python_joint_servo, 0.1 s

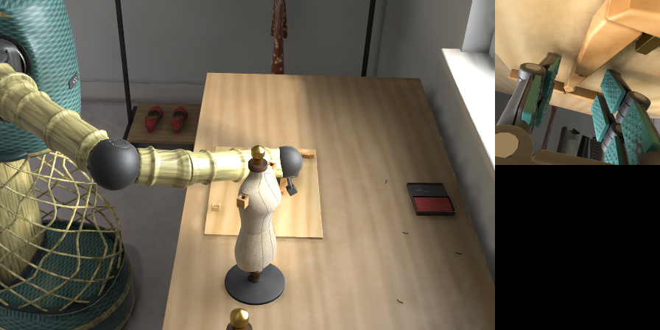R joints 88 34 73 79 144 51 99, 838 -15 42, -12 75 -65, -99 -16 0, 45. Torso joints 576. Base. Camera 1039 -1628 1220, -15 80 -58, 98 20 1
arm.servo_j([1.531, 0.599, 1.276, 1.386, 2.513, 0.894, 1.722])
arm.gripper.move(0.045)
torso.move(0.576)
base.move(0.000, 0.000, 0.000)

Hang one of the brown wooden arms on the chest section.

arm.servo_j([1.532, 0.599, 1.276, 1.387, 2.512, 0.893, 1.723])
arm.gripper.move(0.005)
